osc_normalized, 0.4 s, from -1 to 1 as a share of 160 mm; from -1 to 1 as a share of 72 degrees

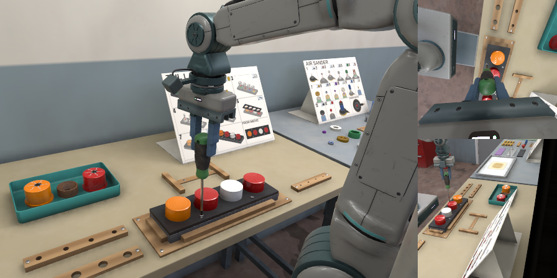R 372 38 1074, 1 -1 -100, 96 27 1, 31. Base. Camera -117 388 1351, 74 -55 -40, -57 -82 6

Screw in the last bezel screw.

[0.004, -0.012, 0.000, 0.009, -0.005, -0.701, 0.61, 0.000, 0.000, 0.000]
